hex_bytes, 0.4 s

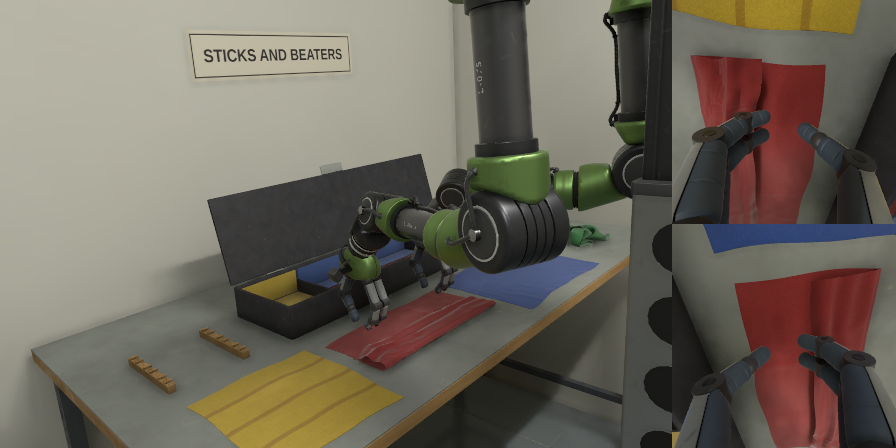R 188 441 1166, 0 100 0, 69 0 -73, 30, tips 0 -24 146, 12 23 147, -12 23 147. L 20 441 1004, 0 100 0, -69 0 73, 30, tips 0 24 146, 12 -23 147, -12 -23 147. Base. Camera 1295, -2 24 97, 100 8 0

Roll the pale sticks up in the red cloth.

81774888E7F27F97FBC388008008008008008008008008008158CA892800800800C25800800800800800800800800800800800800
